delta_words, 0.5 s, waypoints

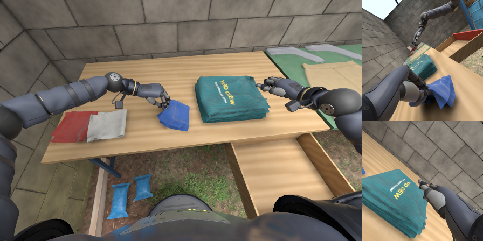R 351 410 397, -8 94 33, -20 -34 92, 0, tips 64 96 80, 23 80 105, 4 84 111, -13 79 105, -29 99 105. L -74 474 412, 41 91 4, -91 41 -9, 0, tips 14 -37 126, 21 -51 126, 6 -51 127, -12 -47 122, -28 -49 110. Base. Head -5 55. Camera 1371, 0 82 57, 100 0 0

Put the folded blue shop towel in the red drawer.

R right 0t499501499i500500500m500500500r500500500l500500500 L left 50 down 44 near 7 tipright 3t505462482i498520491m499513493r500500500l500500500 B500500500 E500500
